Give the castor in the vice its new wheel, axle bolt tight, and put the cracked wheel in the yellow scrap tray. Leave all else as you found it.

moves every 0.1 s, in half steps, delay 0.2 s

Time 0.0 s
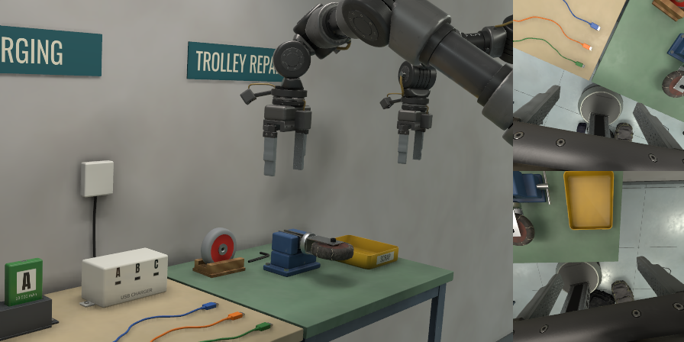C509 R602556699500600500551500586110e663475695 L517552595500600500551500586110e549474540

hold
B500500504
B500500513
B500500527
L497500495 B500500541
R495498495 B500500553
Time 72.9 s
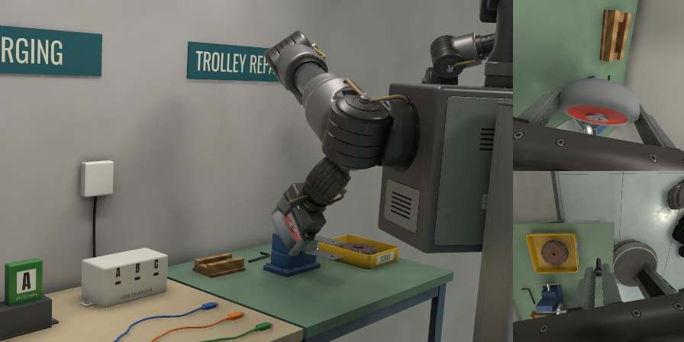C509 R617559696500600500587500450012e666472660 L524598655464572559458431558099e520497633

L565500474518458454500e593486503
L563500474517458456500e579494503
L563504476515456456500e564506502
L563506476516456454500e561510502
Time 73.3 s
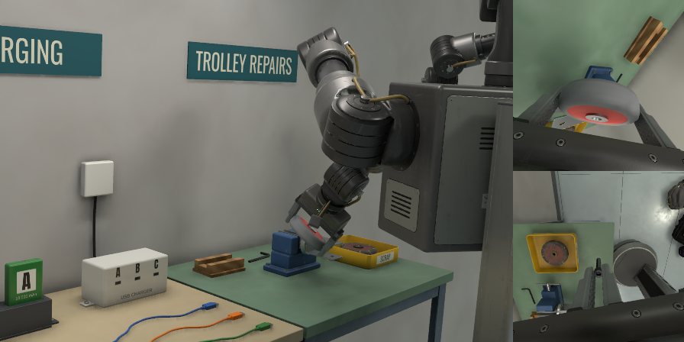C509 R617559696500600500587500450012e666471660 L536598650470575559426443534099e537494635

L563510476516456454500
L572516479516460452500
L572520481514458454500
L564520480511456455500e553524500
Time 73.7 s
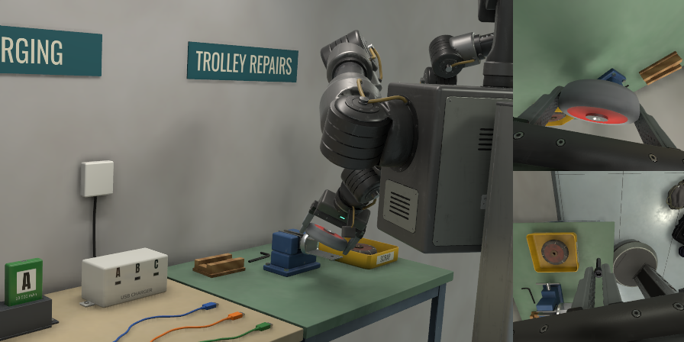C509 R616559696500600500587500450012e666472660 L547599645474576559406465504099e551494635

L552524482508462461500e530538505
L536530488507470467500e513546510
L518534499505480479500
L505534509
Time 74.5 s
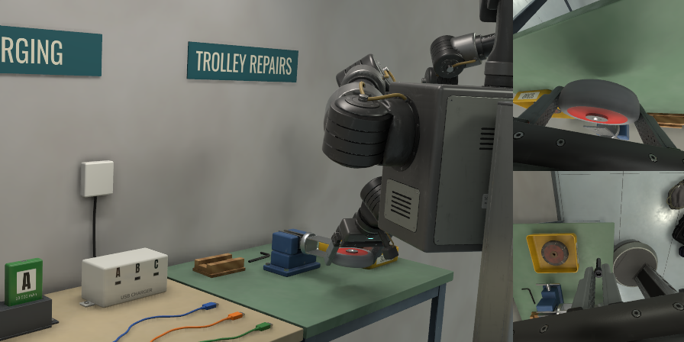C509 R617559696500600500587500450012e666472660 L560609643482579559404499471099e560507638

hold
hold
hold
L500498502502498500500
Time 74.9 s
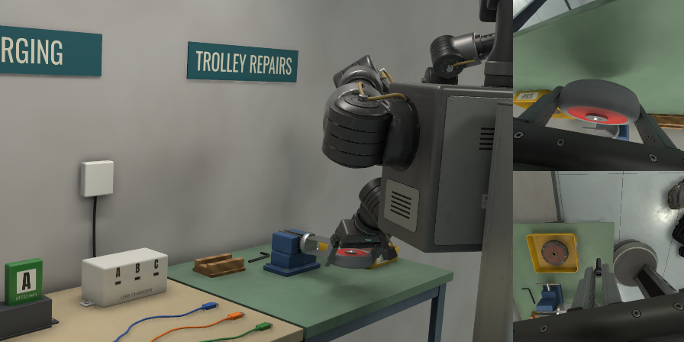C509 R617559696500600500587500450012e666472660 L559610644482579559404500471099e559507638

L497498506
L494496509504500501500
L492496511504500501500
L494496511
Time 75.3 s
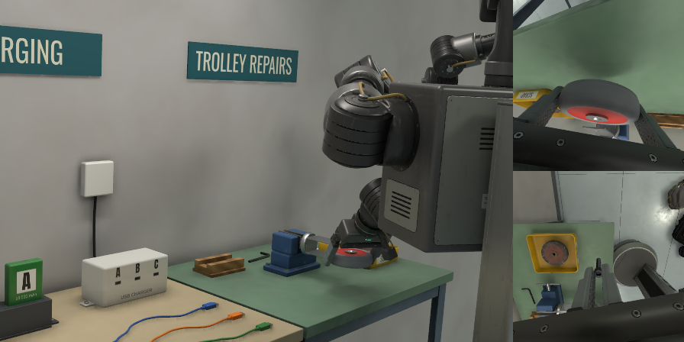C509 R617559696500600500587500450012e666472660 L559609644481578559405500470099e559507638

L494498513
L494498511
L494498511
L494498511
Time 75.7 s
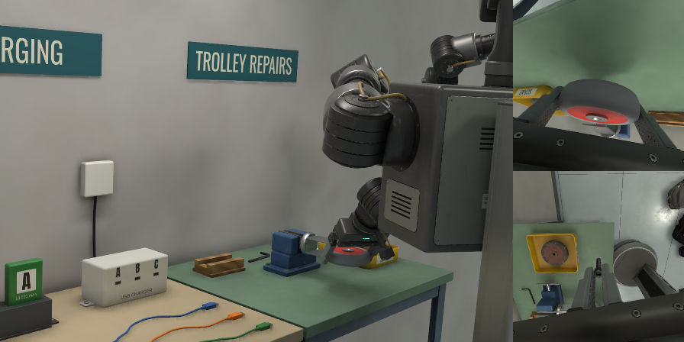C509 R617559696500600500587500450012e666472660 L558609647481577561405500470099e557507638

L494498511
L494500511
L496500512
L496500512
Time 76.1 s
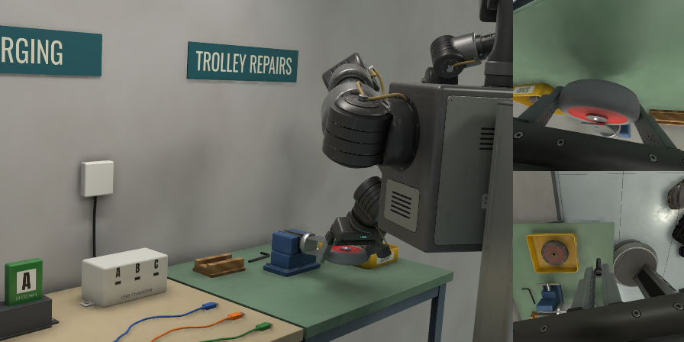C509 R617559696500600500587500450012e666472660 L557609649481577560405500470099e553507639

L494498511
L494498509
L494498509
L494500509
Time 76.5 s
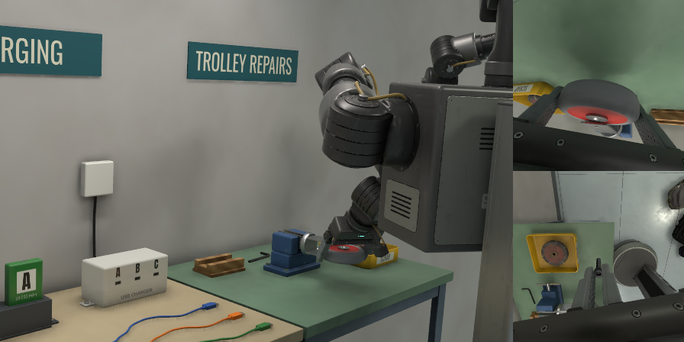C509 R617559696500600500587500450012e666472660 L556609652481577561405500470099e549506639

L494500509
L497502508
L497502506
L497502506
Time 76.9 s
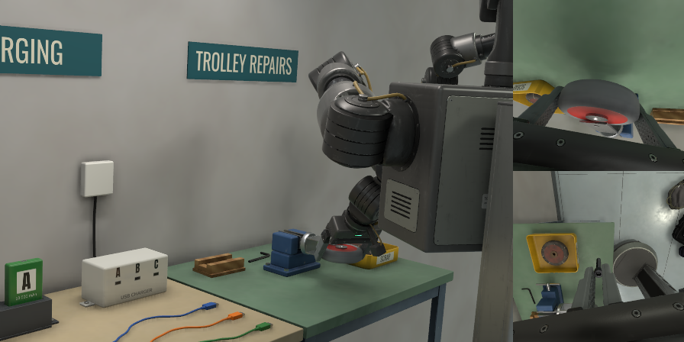C509 R617559696500600500587500450012e666472660 L555609653481577561405500470099e545506639

L497500506
L497498508
L495498507
L494496509
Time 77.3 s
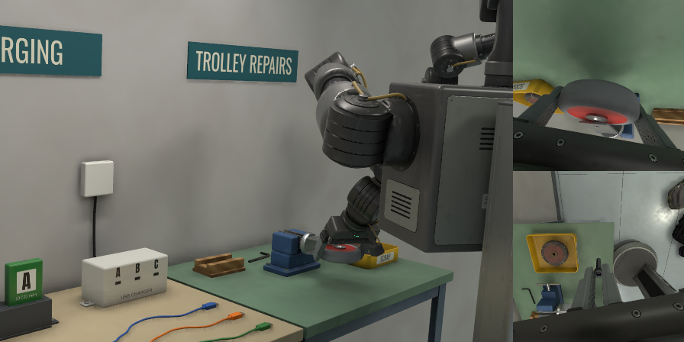C509 R617559696500600500587500450012e666472660 L554610655481577561405500470099e543507639

L494498509
L496498510
L496498510
L494498511
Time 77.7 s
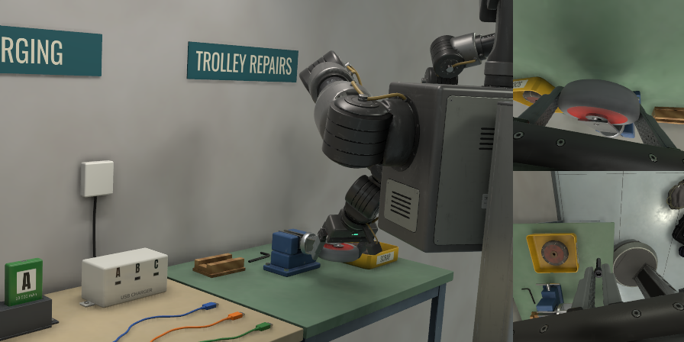C509 R617559696500600500587500450012e666472660 L553609656481577561405500470099e540506639

L494498511
L494500511
L494498511
L494498509
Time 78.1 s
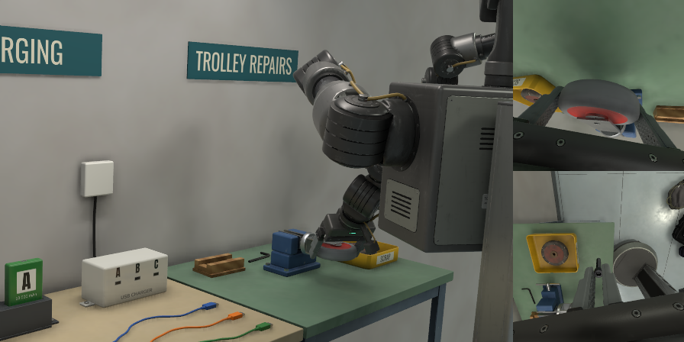C509 R617559696500600500587500450012e666472660 L552609658481577561405500470099e537506639

L494498509
hold
L497500504
hold
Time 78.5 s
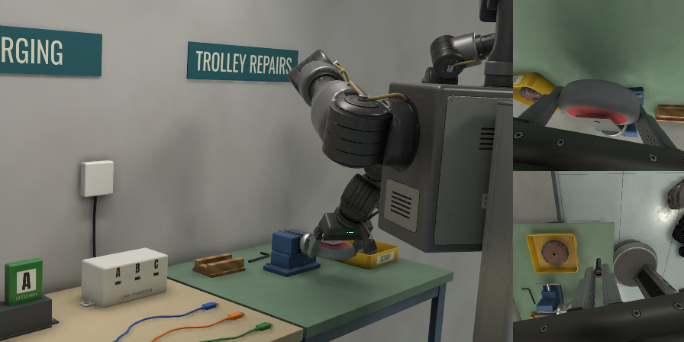C509 R617559696500600500587500450012e666472660 L551609660481577560405500470099e534506638

L500498500
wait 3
L500500500
L500502500500500500511
hold
hold
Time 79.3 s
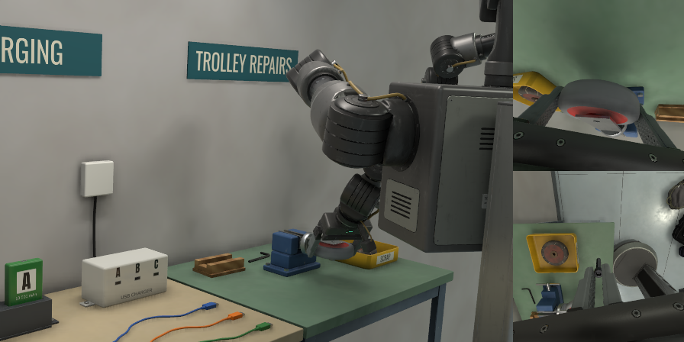C509 R617559696500600500587500450012e666472660 L551609661481577561405500470099e533506638

hold
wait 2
L500498498
L503490492
L505480485
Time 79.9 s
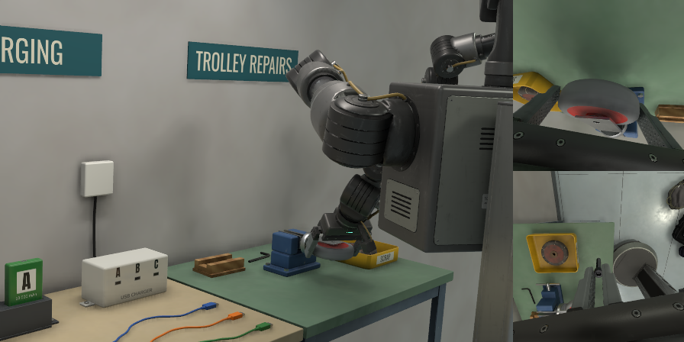C509 R617559696500600500587500450012e666472660 L551610661481577561405500470110e533506638

L509462471
L510450461500498498460e544446489
L508444465499492494460
R498500498 L495446479498482486460
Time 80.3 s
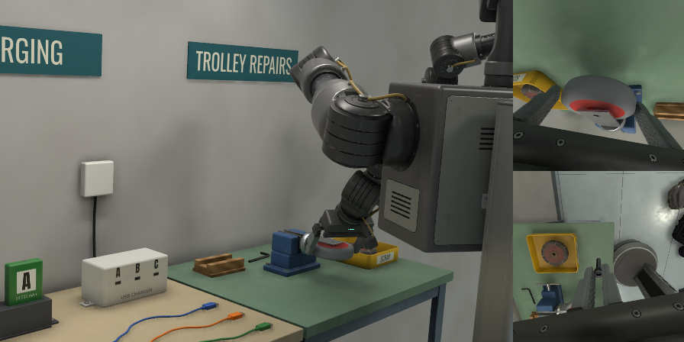C509 R617559696500600500587500450012e666472660 L552606658481577561405500470110e535503638

R487504492500498500500 L479452503496470475470
R470510485500494500500 L464458523493458466500
R444518471500490500500 L454464535490450460500
R424526457500486500500 L451468539490446460500
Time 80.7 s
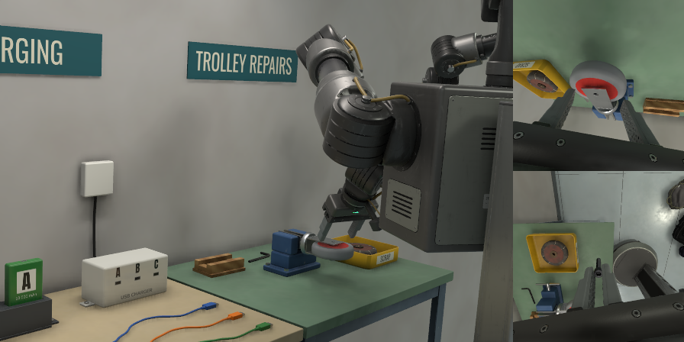C509 R617560696500600500587500450012e666472660 L552596654482579558408508461062e534492634

R411532447500484500500 L451476541490444462500
R406534444500482500500 L451484543490444464500
R406534444500482502500 L451494543489444466500e424510467
R403534446500480502500 L448500544489442468500e439514474
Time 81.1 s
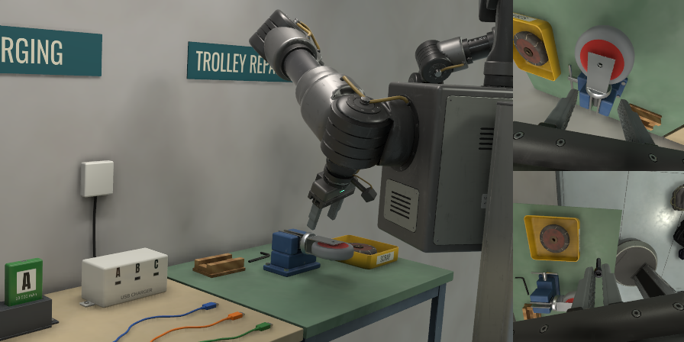C509 R604564689500600500590500457012e657474660 L543590661485587547432525431060e510487626

R401534446500480502500 L446502546489440470500e453518480
R404534444500482500500 L446502546488440472500e460520485
R404534444500482500500 L448500544488440474500
R406534444500482500500 L448500544488440476500
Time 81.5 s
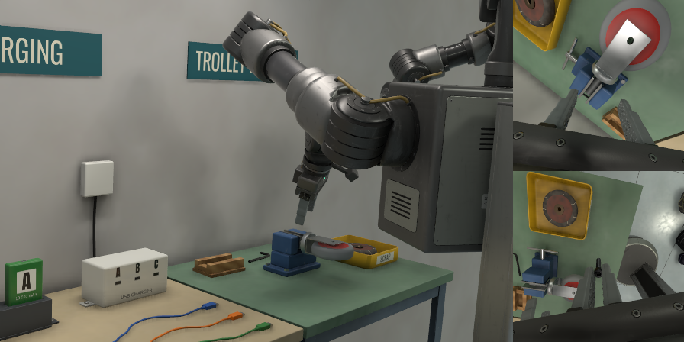C509 R588570679500600500595500468012e642478659 L534589668488592537464530412060e497490620

R406534444500482500500 L448500544487440480500
R406534444500482500500 L446502544487438482500
R413536449500482502500 L448506544484436483500
R428540458500486502500 L449512542484438483500
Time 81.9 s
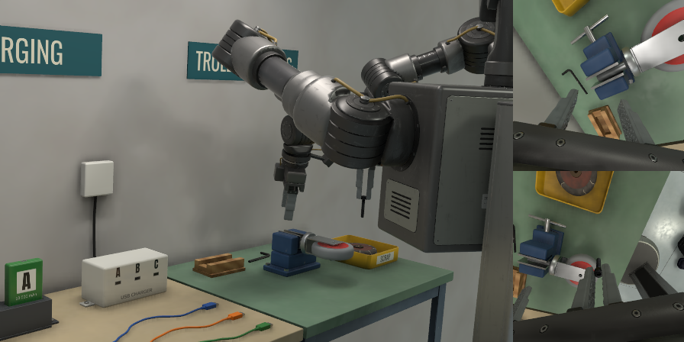C509 R567577667500600500598500481012e625483655 L523589678493597523511524404060e493494620

R452540472500490502500 L453518543484438485500
R474538486 L453524543484438489500
R490528496 L457532540485442492500
R500518500 L464540535487450494500
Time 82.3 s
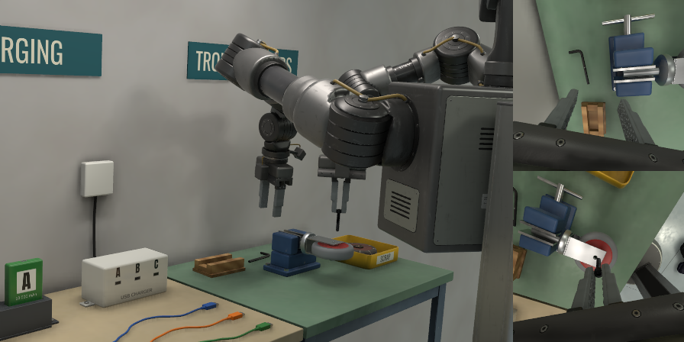C509 R553585659500600500600500490012e611490648 L513591686497599511552511415060e496501624

L474552522490466496500
R500502498 L486558512496480499500
L493552503
L498538502
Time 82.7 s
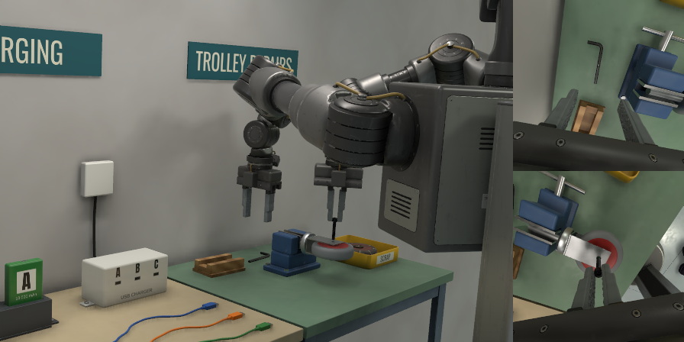C509 R552589658500600500600500491012e610493649 L506599692500600500577500436060e506512632

L500520500
L500508500500500500500
hold
hold
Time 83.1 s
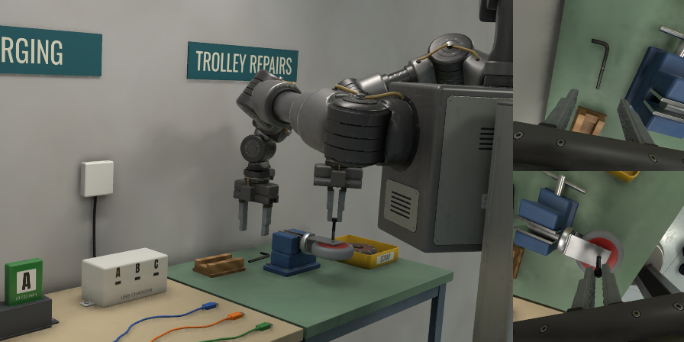C509 R552589658500600500600500491012e610493649 L505607693500600500579500439060e507518633

hold
R500502500
R500504500500500498500
R502508500
R502510500
